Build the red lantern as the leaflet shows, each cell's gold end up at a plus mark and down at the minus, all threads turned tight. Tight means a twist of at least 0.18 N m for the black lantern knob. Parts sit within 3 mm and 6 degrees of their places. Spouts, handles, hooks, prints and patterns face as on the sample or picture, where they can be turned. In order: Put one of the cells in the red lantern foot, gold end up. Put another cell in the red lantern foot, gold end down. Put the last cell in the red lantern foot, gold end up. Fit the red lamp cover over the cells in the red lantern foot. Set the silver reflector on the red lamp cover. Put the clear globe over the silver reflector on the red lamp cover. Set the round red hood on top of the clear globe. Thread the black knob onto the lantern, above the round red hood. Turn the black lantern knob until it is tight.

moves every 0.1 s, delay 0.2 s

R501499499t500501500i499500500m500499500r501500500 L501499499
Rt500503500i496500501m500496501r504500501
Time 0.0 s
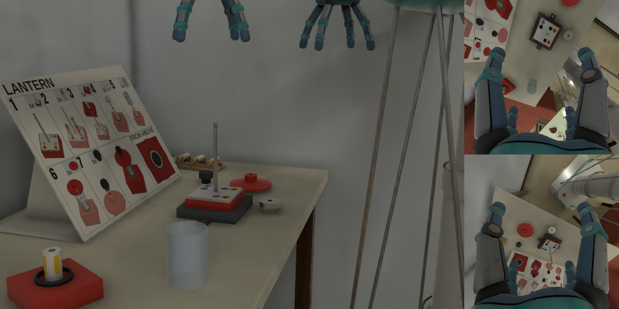C515 R553510516500600500441500419126t500427623i572500623m500572623r428500623e615483544 L491506475500600500559500580126t500573623i573500623m500427623r427500623e473439407

Rt500520505i481500505m500490503r519500505
Rt500530506i481500504m500489502r519500504
Rt500530505i481500504m500490502r519500504
Rt500533498i481500502m500492501r519500502
Rt500535491i481500500m500493500r519500500
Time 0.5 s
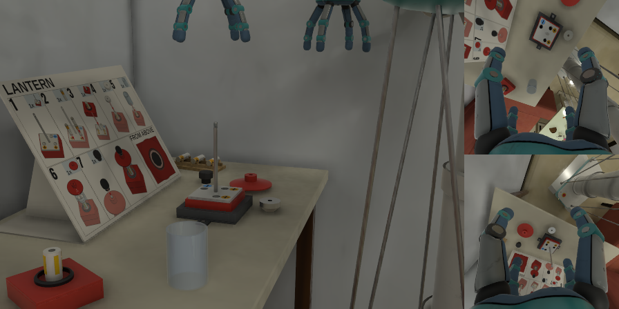C515 R553510516500600500441500419099t500450629i556500627m500563626r444500627e615483544 L491506475500600500559500580126t500573623i573500623m500427623r427500623e473439407

Rt500534487i481500499m500494500r519500499
Rt500531481i482500498m500494500r518500498
Rt500526477i485500497m500494499r515500497
Rt500521480i489500497m500495499r511500497
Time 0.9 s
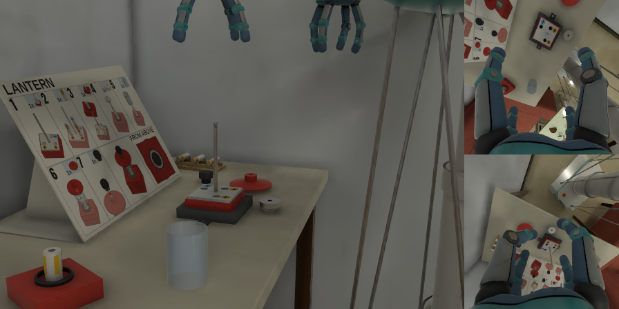C515 R553510515500600500441500419050t500492619i535500628m500555626r465500628e615483544 L491506475500600500559500580126t500573623i573500623m500427623r427500623e473439407

Rt500516484i493500497m500495499r507500497
Rt500512486i496500497m500495498r504500497
Rt500507488m500495498
Rt500503491i499500499m500496498r501500499
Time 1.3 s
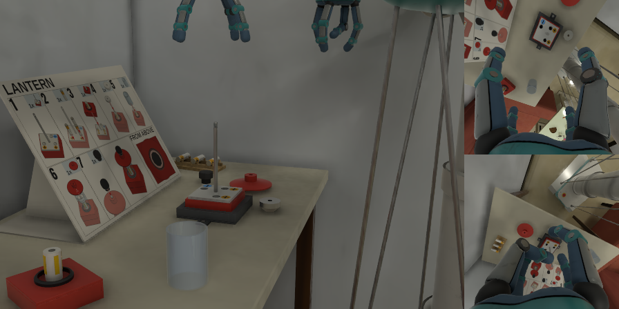C515 R553510515500600500441500419016t500519596i522500625m500548625r478500625e615483544 L491506475500600500559500580126t500573623i573500623m500427623r427500623e473439407

R501498500m500498499
R501497499t500500497m500499500
hold
R501498499
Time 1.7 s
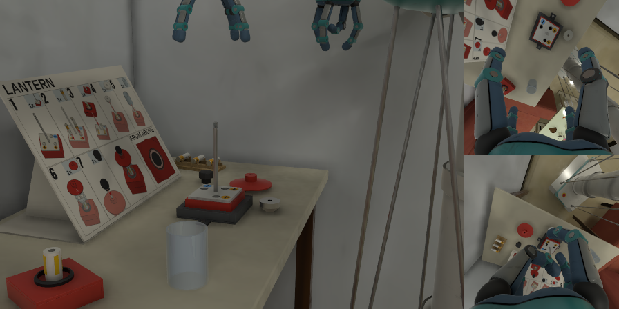C515 R553510516500600500441500419007t500523585i520500623m500543623r480500623e615483544 L491506475500600500559500580126t500573623i573500623m500427623r427500623e473439407

hold
Rt500500501
R498500499500501500500
R489504498500505500500e491497501
R477508497500510501500e482492502
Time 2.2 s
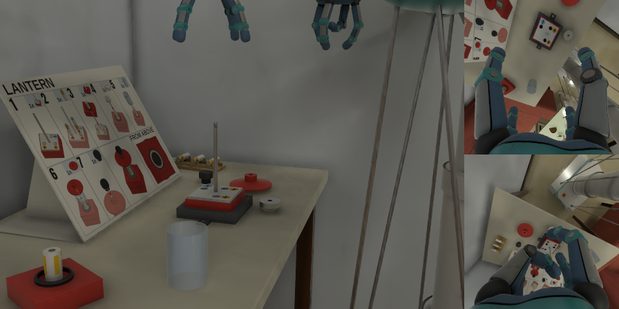C515 R553510515500600500441500419006t500523584i520500623m500543623r480500623e614483544 L492506475500600500559500580126t500573623i573500623m500427623r427500623e473439407

R463512496501517501500e471488501 L500498500
R454514496500522501500e464484500
R454511500500527502500e466483499
R461505506499532502500e473491495
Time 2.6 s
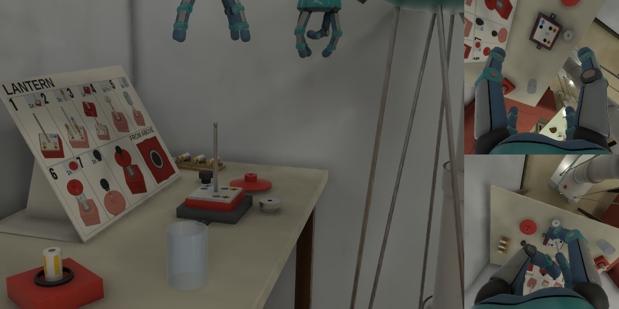C515 R538515514499600501424500435006t500523585i520500623m500543623r480500623e603478544 L491505476500600500559500580126t500573623i573500623m500427623r427500623e473439407

R472497512498534503500e484498495
R482490516498534503500
R486487518498534503500
R486487518497534503500
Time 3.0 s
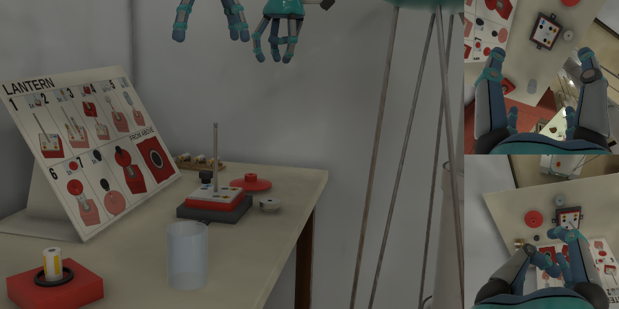C515 R525515519496600499402496478006t500523585i520500623m500543623r480500623e594475542 L491506475500600500559500580126t500573623i573500623m500427623r427500623e473439407

R486487518497534502500
R486487518498534502500
R486487518498535502500
R486488517498534502500
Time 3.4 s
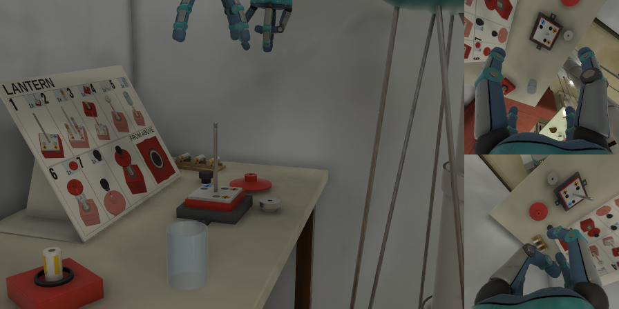C515 R518510527492600498405493529006t500523585i520500623m500543623r480500623e592475541 L491505476500600500559500580126t500573623i573500623m500427623r427500623e473439407

R486487517498534502500
R486487517498534503500
R486487518498534503500
R486487518497534503500
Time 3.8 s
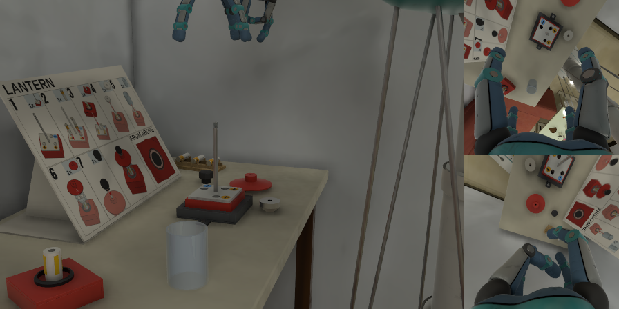C515 R512505533489599499427493568006t500523585i520500623m500543623r480500623e588474540 L491505476500600500559500580126t500573623i573500623m500427623r427500623e473439407

R486487518497534502500
R486487517498534502500
R485487517498534502500
R486488517498534503500
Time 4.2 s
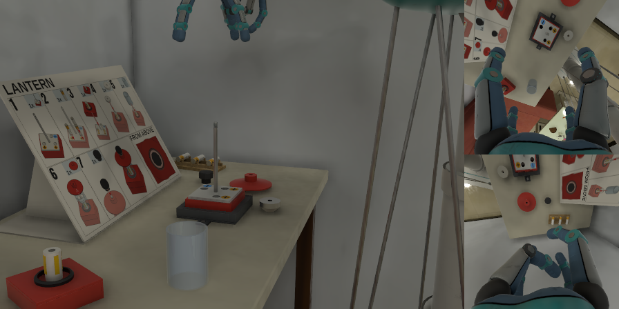C515 R505500542486599502475495597006t500523585i520500623m500543623r480500623e582471538 L491505476500600500559500580126t500573623i573500623m500427623r427500623e473439407

R486487517498534503500
R487487517498532502500
R489489514499526502500
R493492509499519502500
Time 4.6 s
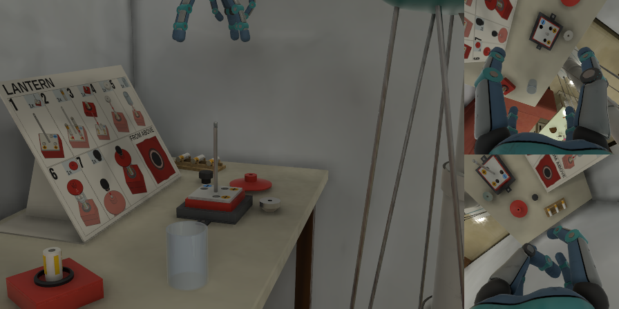C515 R499495550484599505524499597006t500523585i520500623m500543623r480500623e575466535 L491505476500600500559500580126t500573623i573500623m500427623r427500623e473439407

R497496504500510501500
R500498501
R501498499500500500500
hold
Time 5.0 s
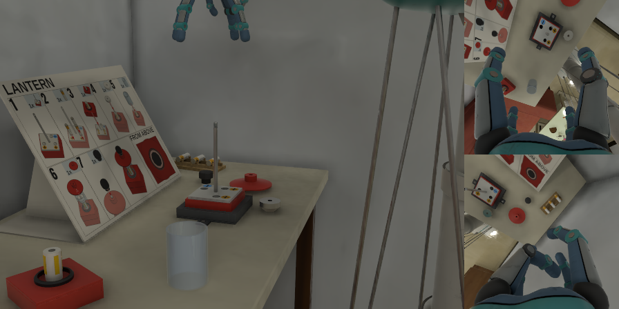C515 R496494553484598507542500591006t500523585i520500623m500543623r480500623e572464534 L491505476500600500559500580126t500573623i573500623m500427623r427500623e473439407

hold
R501499500
R501501500
R501503499e500505500 L501498499e500502500
R501505499e500508499 Le499503499
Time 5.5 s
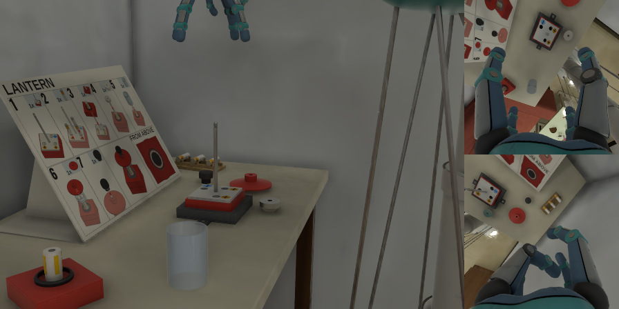C515 R496494553484599507541500591006t500523585i520500623m500543623r480500623e572464534 L491505476500600500559500580126t500573623i573500623m500427623r427500623e473439407

R501506499e499510499 Le499504499
R501506499e499511498 Le500504499
R501508499e499512498 Le500505499
R501510499e499513498 Le500504499
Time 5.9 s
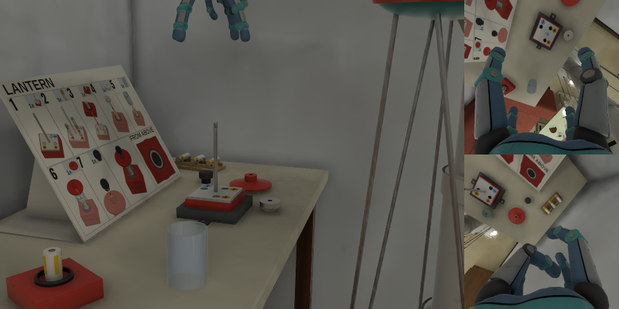C515 R496497552484599507541500591006t500523585i520500623m500543623r480500623e572468533 L491506475500600500559500580126t500573623i573500623m500427623r427500623e473441407

R501512499e499516498 Le500506499
R501513499e499517499 Le500507499
R501514500e499518499 Le500507499
R501515500e499518498 Le500507499
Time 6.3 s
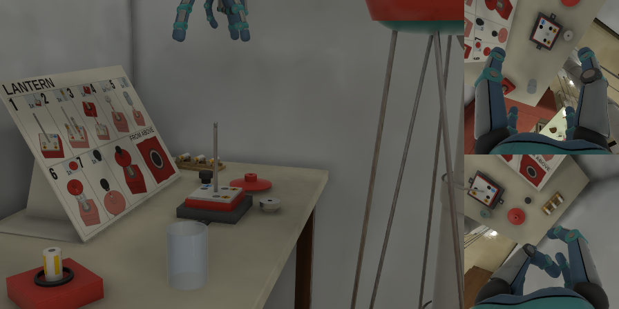C515 R496502552484599507541500591006t500523585i520500623m500543623r480500623e572475532 L491505475500600500559500580126t500573623i573500623m500427623r427500623e472443406

R501517499e499520498 Le500509499
R501517499e499521498 Le500509499
R501518499e499522498 L500498500e501510499
R501518500e499522499 Le501509499
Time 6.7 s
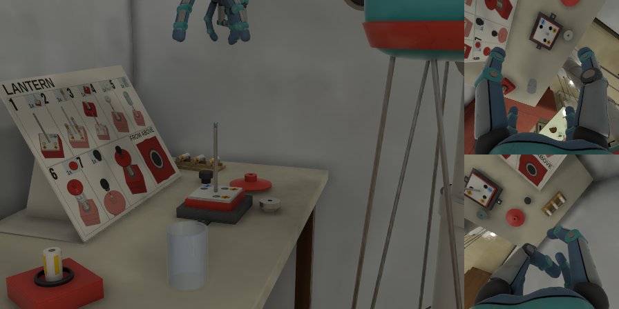C515 R496510552484599507541500591006t500523585i520500623m500543623r480500623e571483532 L492505475500600500559500580126t500573623i573500623m500427623r427500623e473447406

R501520499e499523499 Le501510499
R501521499e499524498 Le501510499
R500521499e499523498 Le501510500
R500521499e499523498 Le502510500
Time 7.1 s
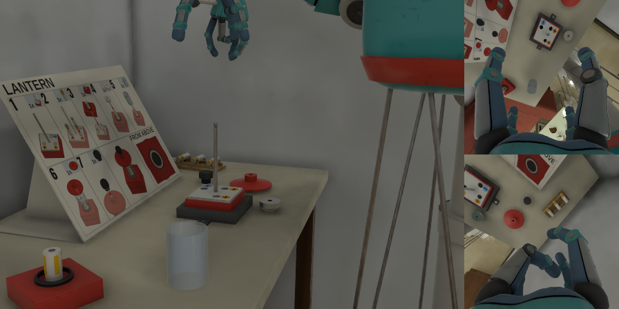C515 R497519552484599507541500591006t500523585i520500623m500543623r480500623e571493531 L491505476500600500559500580126t500573623i573500623m500427623r427500623e473451406

R501521500e499524498 Le502510500
R501522500e500525498 Le502510500
R501521499e500524499 Le502511500
R501520499e499523499 Le502511500
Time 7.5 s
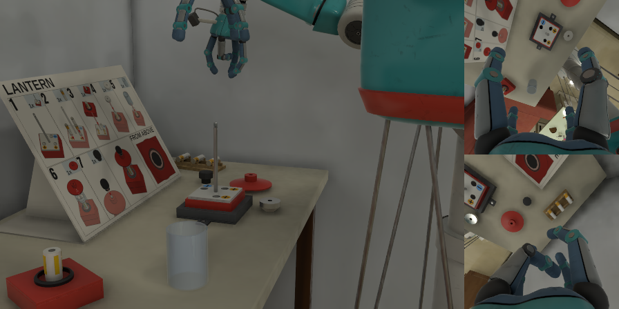C515 R496529553484599507541500591006t500523585i520500623m500543623r480500623e571503530 L491505476500600500560500580126t500573623i573500623m500427623r427500623e474455406

R501519499e499523499 Le502511500
R501520499e499523499 Le503511501
R501520499e499523499 Le503511501
R501520500e499523499 Le503511501
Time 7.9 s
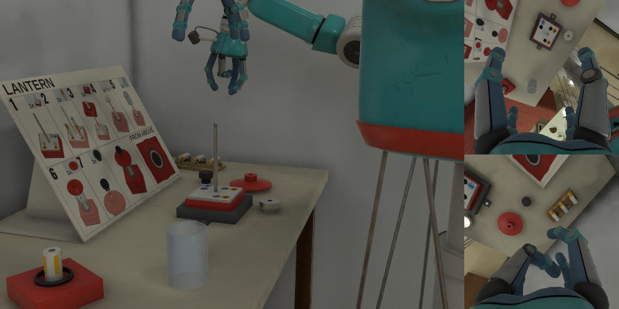C515 R496537552484599507541500591006t500523585i520500623m500543623r480500623e570511530 L491505475500600500560500580126t500573623i573500623m500427623r427500623e474458406

R501519500e499523499 Le503511501
R501519499e499523499 L500499499e503511501
R501519499e498523499 Le503511501
R500518500e498523499 L501499500e504511502
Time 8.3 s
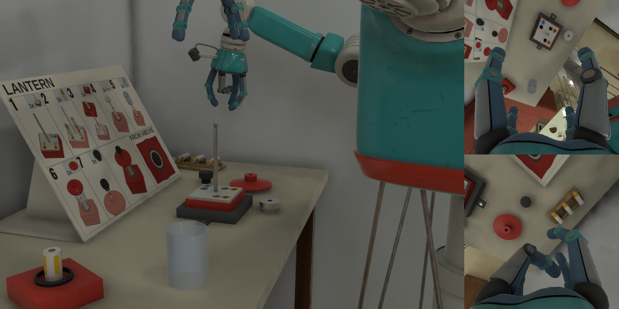C515 R496547552484599507541500591006t500523585i520500623m500543623r480500623e570523529 L491505475500600500560500580126t500573623i573500623m500427623r427500623e476464406

R500517500e498523499 L501499500e504511502
R501515499e498522500 Le504511502
R501513499e498520500 Le504511502
R501513499e498518500 Le503509502
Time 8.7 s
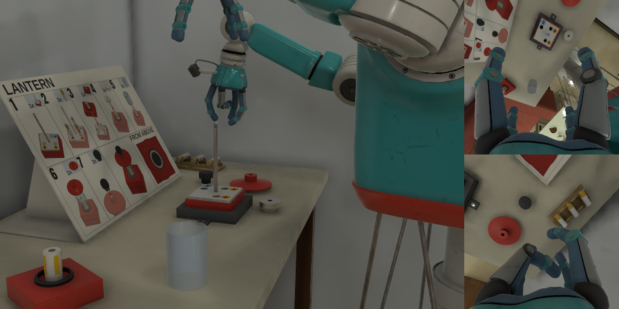C515 R496556553484599507541500591006t500523585i520500623m500543623r480500623e569533529 L491505476501600500560499580126t500573623i573500623m500427623r427500623e477469407

R500512500e499516499 Le503508502
R501510500e499514499 Le502507502
R501509499e499512498 L501500499e502506502
R501508499e499511498 Le502505501
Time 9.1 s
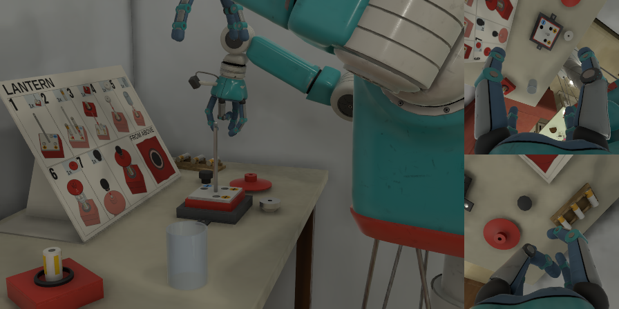C515 R496561553484599507541500591006t500523585i520500623m500543623r480500623e569538529 L491505475500600500560500580126t500573623i573500623m500427623r427500623e479472407

R501506499e499509499
R501504499e499507499
R500502500e498505498 L501499500
R500501500e498504498
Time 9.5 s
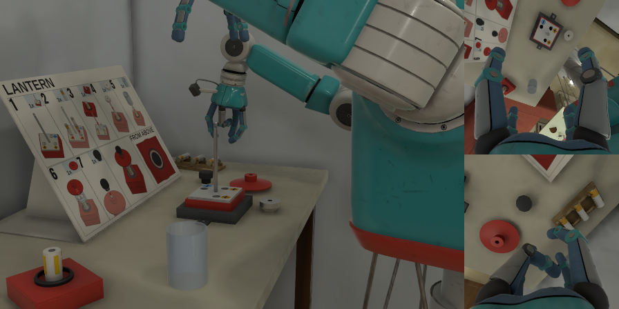C515 R497565552484599507541500591006t500523585i520500623m500543623r480500623e568543528 L491505475500600500560500580126t500573623i573500623m500427623r427500623e479474408

hold
R501499499
hold
hold
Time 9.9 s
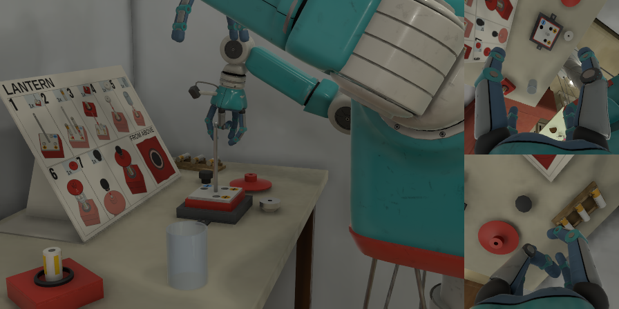C515 R496566553484599507541500591006t500523585i520500623m500543623r480500623e568544528 L491505476500600500560500580126t500573623i573500623m500427623r427500623e480475408

hold
B502500500
B512500500
B527500500
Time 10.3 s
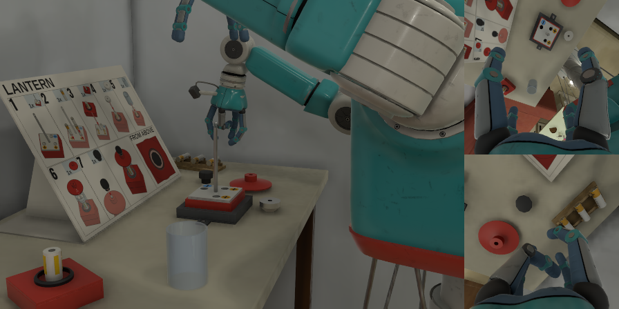C515 R496566552484599507541500591006t500523585i520500623m500543623r480500623e568545528 L491505475500600500560500580126t500573623i573500623m500427623r427500623e480475408

B538500500
B539500500
B532500500
B518500500
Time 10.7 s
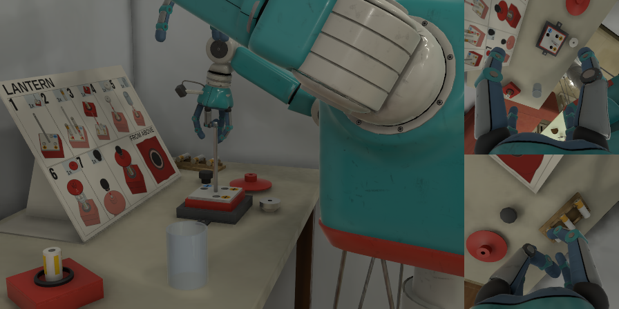C515 R484567561485599507541500591006t500523585i520500623m500543623r480500623e556545536 L479506484501600500560500580126t500573623i573500623m500427623r427500623e468475416

hold
hold
hold
hold
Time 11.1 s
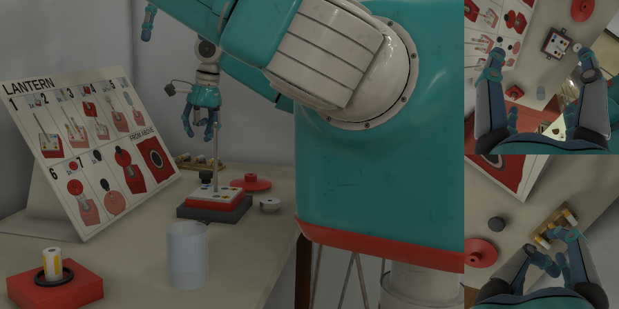C515 R482566563484598507541500591006t500523585i520500623m500543623r480500623e553545539 L477505486500600500560500580126t500573623i573500623m500427623r427500623e465475419

hold
hold
hold
hold
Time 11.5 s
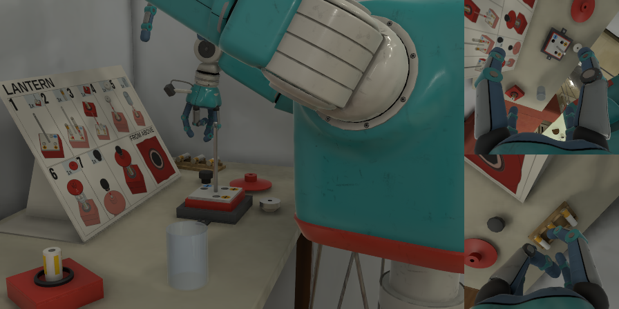C515 R481566563484599507541500591006t500523585i520500623m500543623r480500623e552545539 L476505486500600500560500580126t500573623i573500623m500427623r427500623e464475419

R501497509500500501500 Lt500497500i497500500m500503500r503500500
R503496518501500502500 Lt500489500i489500500m500511500r511500500
R508496528503500505500 Lt500493501i493500502m500507502r507500502
R515499530503500507500 Lt500485503i477500504m500523504r523500504
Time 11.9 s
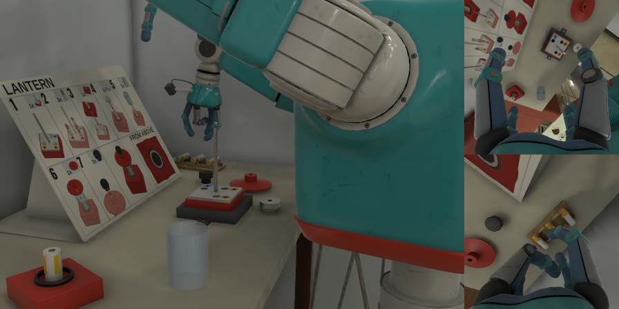C515 R482565567483598507541500591006t500523585i520500623m500543623r480500623e553543540 L476506486500600500560500580124t500569623i569500624m500431624r431500624e465475419

R525505513503500507500 Lt500499499i497500499m500503499r503500499
R531510491503500507500 Lt500501499i501500498m500499498r499500498
R527510481503500505500 Lt500503498i506500497m500494497r494500497
R518506483502500503500 Lt500494501i491500500m500509500r509500500
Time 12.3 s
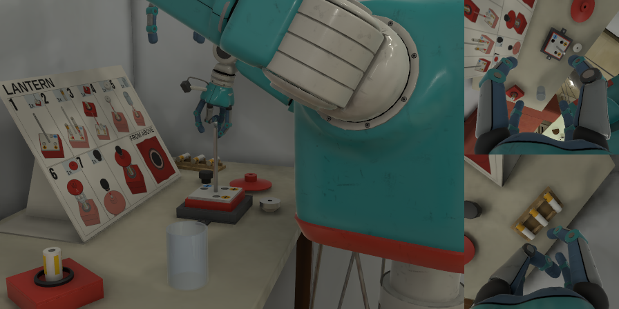C515 R491568573473595512541500591006t500523585i520500623m500543623r480500623e564553543 L476506487501600500560500580106t500561624i558500625m500442625r442500625e465475419

R508503489 Lt500480501i471500499m500529499r529500499
R503500496 Lt500501499i502500499m500498499r498500499
Li511500499m500489499r489500499
hold
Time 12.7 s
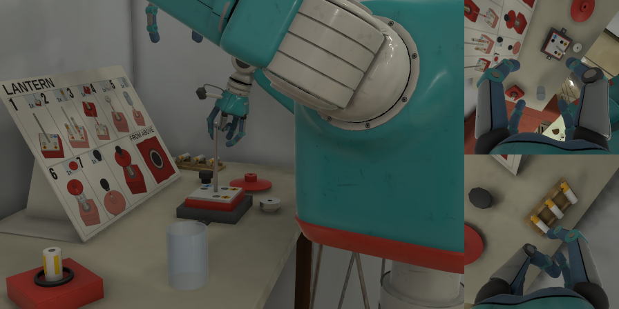C515 R495570568470594514541500591006t500523585i520500623m500543623r480500623e569560542 L476506487501600500560500580082t500551625i545500624m500455624r455500624e465475419

hold
Lt500501500
L501498499
L502497499
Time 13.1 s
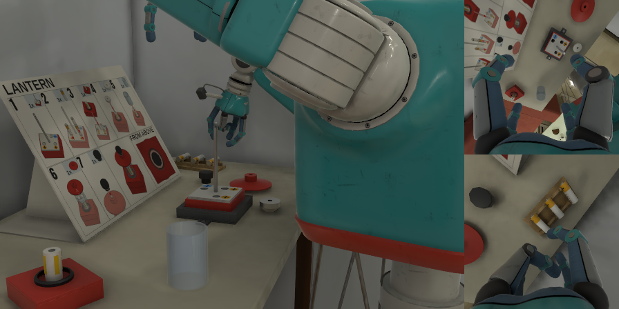C515 R495570568470595514541500591006t500523585i520500623m500543623r480500623e569560542 L476506487500600500560500580109t500562623i561500624m500439624r439500624e465475419

hold
L501498499
hold
hold
R498506500500501500500 Lt500493500i493500500m500507500r507500500
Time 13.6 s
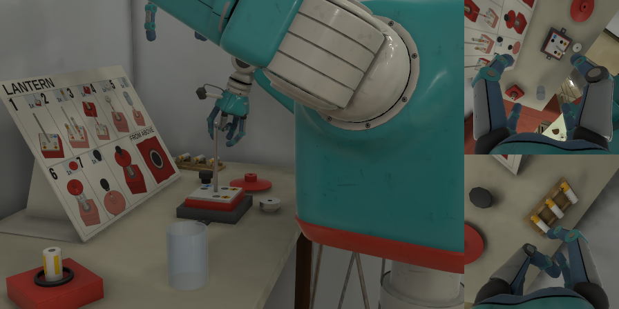C515 R495570569470595514541500591006t500523585i520500623m500543623r480500623e569560542 L477505486500600500560500580109t500562623i561500623m500439623r439500623e465474419

R495513500 Li489500500m500511500r511500500
R493519501499501500500
R492521501 Li496500500m500504500r504500500
R494519501500501501500 Li498500500m500502500r502500500
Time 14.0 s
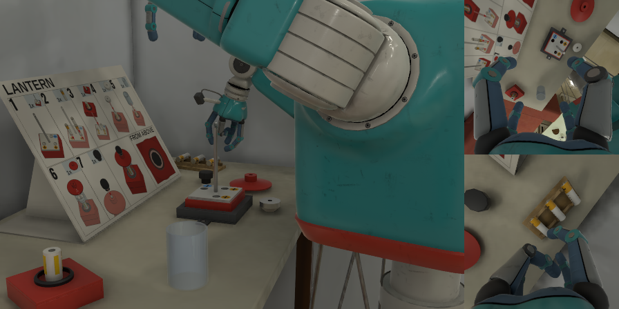C515 R493575569471595513543500590006t500523585i520500623m500543623r480500623e569561540 L477505486500600500560500580094t500555623i552500623m500448623r448500623e465474419

R496514501 Lt500499500
R497510501 Lt500496500
R498508501 Lt500497500i497500500m500503500r503500500
R499504501 Lt500492500i488500499m500512499r512500499
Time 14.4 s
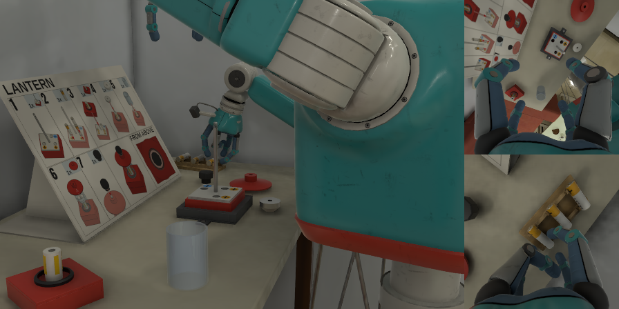C515 R491582570470595514543501590006t500523585i520500623m500543623r480500623e569562539 L477505486500600500560500580091t500554623i551500623m500449623r449500623e465474419

Lt500497500i497500500m500503500r503500500
Lt500499500i503500500m500497500r497500500
Lt500502500
hold
